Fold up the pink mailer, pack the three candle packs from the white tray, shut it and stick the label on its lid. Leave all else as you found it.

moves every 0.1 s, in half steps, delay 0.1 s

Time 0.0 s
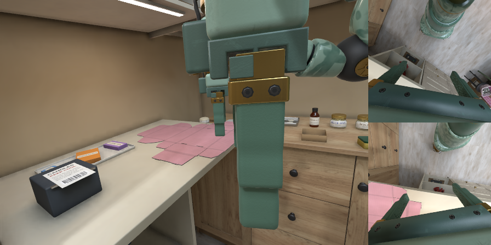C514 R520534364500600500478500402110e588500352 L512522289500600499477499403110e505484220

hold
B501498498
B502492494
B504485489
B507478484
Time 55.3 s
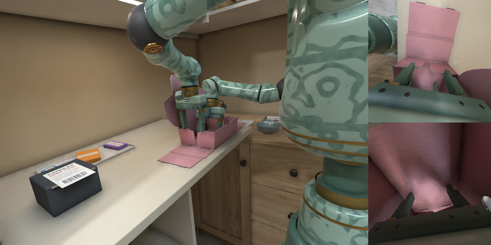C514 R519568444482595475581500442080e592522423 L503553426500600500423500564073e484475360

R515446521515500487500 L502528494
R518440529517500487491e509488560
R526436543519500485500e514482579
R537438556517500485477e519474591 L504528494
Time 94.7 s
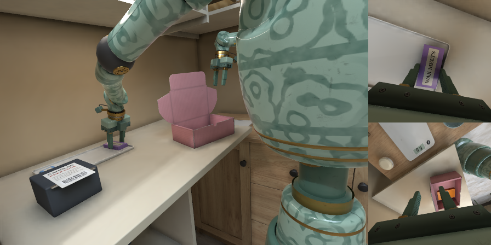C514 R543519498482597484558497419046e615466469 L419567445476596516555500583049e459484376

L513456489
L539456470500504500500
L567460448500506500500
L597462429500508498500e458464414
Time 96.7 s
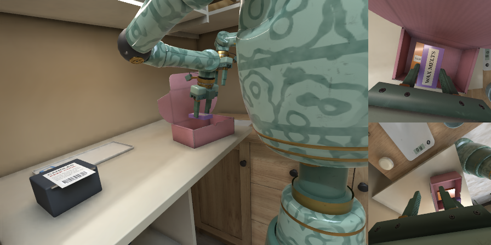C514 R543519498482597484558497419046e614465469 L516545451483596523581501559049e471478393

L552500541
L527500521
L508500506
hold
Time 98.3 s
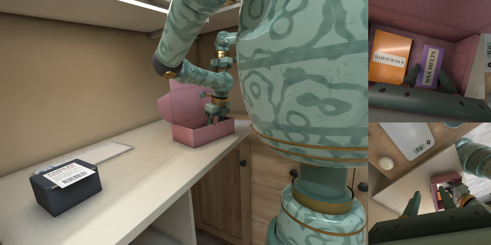C514 R543519498482597484558497419046e615465469 L527566461483596524582500558049e489490399

hold
L500500498
hold
L500500498500500500511
hold
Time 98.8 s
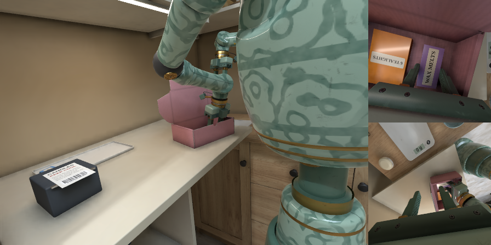C514 R543519498482597484558497419046e614465469 L527567462483596524582500558049e489491399

L500498500
hold
L500492500
L500462498
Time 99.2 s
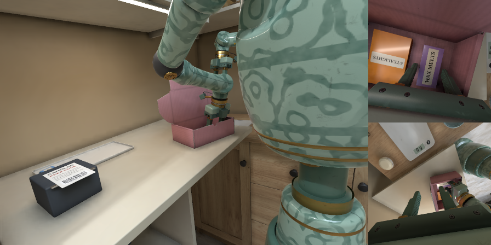C514 R543519498482597484558497419046e614465469 L527567462483596524582500557060e489491399

L500430498
L500410498
L498408496
L483438489498498500500
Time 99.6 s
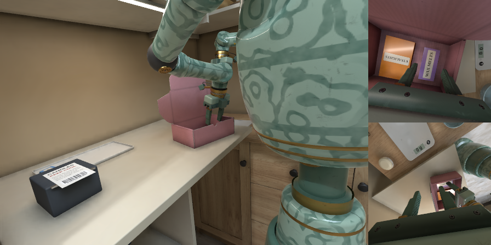C514 R543519498482597484558497419046e614465469 L527554461483596524582500557060e485484400

L467472476496496498500
L442488459496492496500
L421490446494490496496
L404492433494488494500
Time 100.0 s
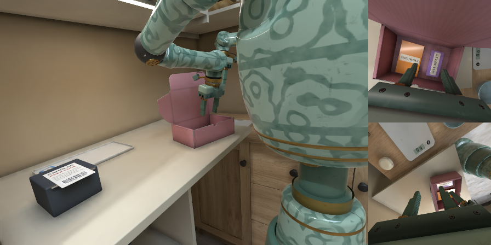C514 R543519498482597484558497419046e615465469 L520545456484596522580499560060e476479397

L392494423494486494496
L384496418492486494500
L382496416492486494500
L384498418494484496500
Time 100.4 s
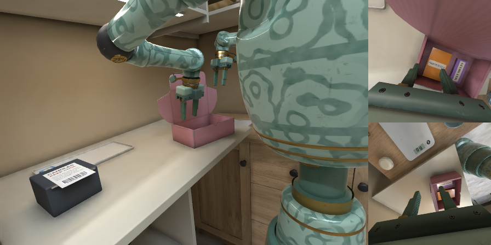C514 R543519498482597484558497419046e615465469 L497543440486598516574499568052e457476378

L388500422496484498500
L396500427496488498500
L403500437498488498500
L399504443498488500500
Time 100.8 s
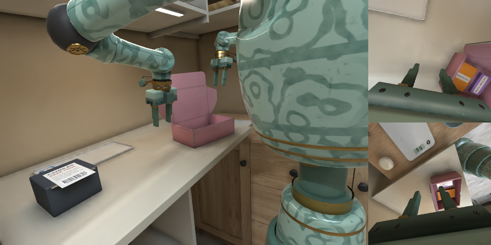C514 R543519498482597484558497419046e615465469 L472543423487598512566500575052e446472355

L391506447498488500500
L385508454500488500500
L382510456500488502500
L380510458500488502500
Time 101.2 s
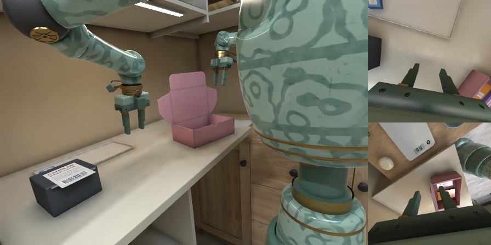C514 R543519498482597484558497419046e615465469 L445545409487599510558500582052e443468335

L380510462500488500500
L380510466500488500500
L384510470500488502500e498496504
L391512474500488502500
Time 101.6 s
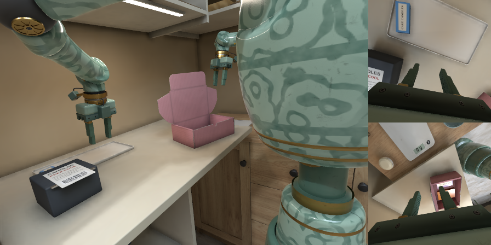C514 R543519498482597484558497419046e615466469 L418547401486599508550500587052e443467332

L399510479502490502500
L409508481500492502500
L421508482500492502500
L435506485500492502500
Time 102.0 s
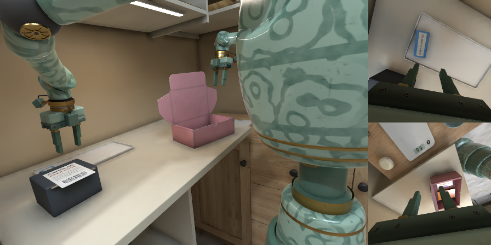C514 R543519498482597484558497419046e615466469 L398549396485599507544500590052e443468336

L451504490
L474502495500498502500
hold
hold
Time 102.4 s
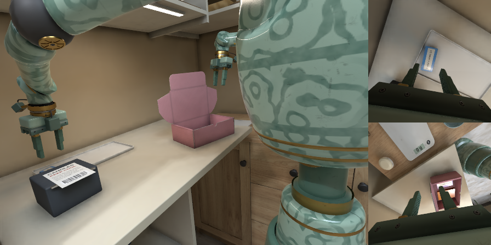C514 R543519498482597484558497419046e615466469 L387551393485599507540500592052e444471342

hold
L502538500502500506500
L502574498505500510500
L502572498
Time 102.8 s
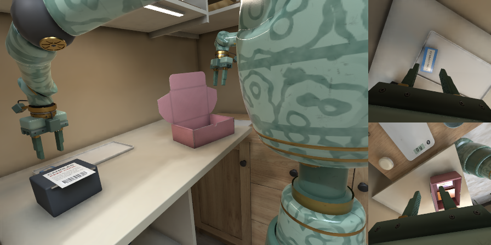C514 R543519498482597484558497419046e615466469 L387554393483598508540500592052e444473342

L502554500
L502538500500500502500
L500524500
L500512500
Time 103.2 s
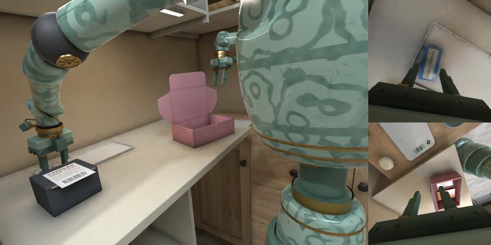C514 R543519498482597484558497419046e615466469 L388567393480598509540500592052e447480346

hold
hold
L500498498500500500496
hold
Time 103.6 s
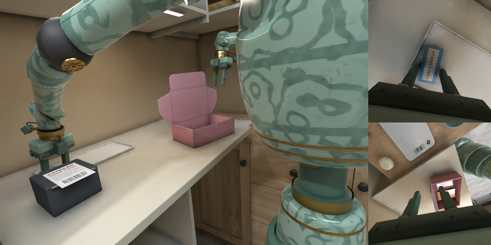C514 R543519498482597484558497419046e615466469 L387569393480597509540500592052e447481347

hold
L500500500500500500496
hold
L502498500500500500496
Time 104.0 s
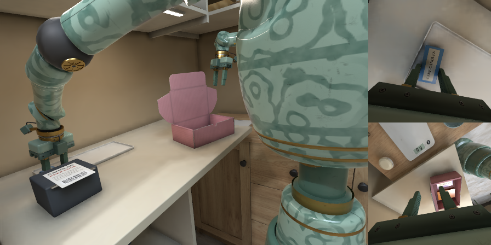C514 R543519498482597484558497419046e615466469 L387569393480598509540500592044e447481347

hold
L500498500500500500496
hold
L500498500500500500496
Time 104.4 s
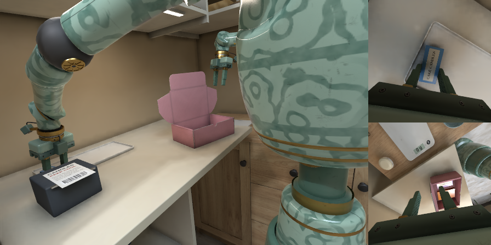C514 R543519498482597484558497419046e615466469 L387569393480598509540500592041e447481347

hold
hold
L502480498
L502462500
L504458500e489468477
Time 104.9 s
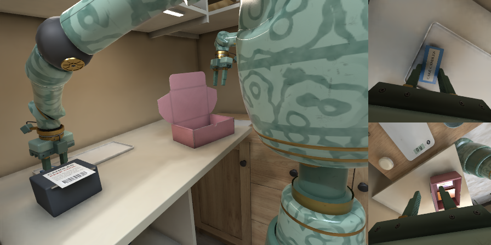C514 R543519498482597484558497419046e615466469 L387567393480598509540500592040e447480346

L510462501e491468476
L530464506500502500500
L553468511500504500500
L577470518500506500500
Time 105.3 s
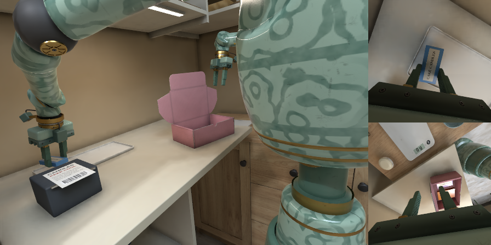C514 R543519498482597484558497419046e615466469 L391559394479597509541500591040e444473340

L597472523500508498500
L618474530500508498500
L630476535500510498500
L640478539500512498500
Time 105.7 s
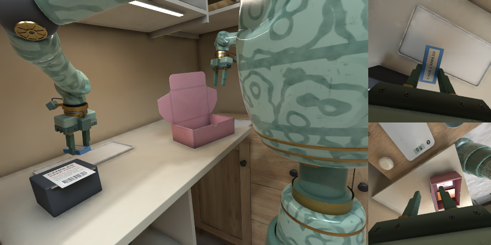C514 R543519498482597484558497419046e614466469 L411552399479597510546500589040e443468332

L646480543500514498500
L649482546500514498500e500506542
L647484549498514498500e501508560
L641488551498516500500
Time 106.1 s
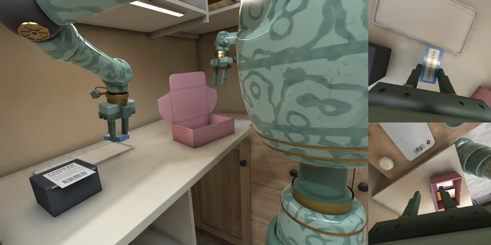C514 R543519498482597484558497419046e614465469 L442548409481597513554500584040e443469336

L633490551500516500500
L621490552500518498500
L611492552500524498500
L607494555500528500500
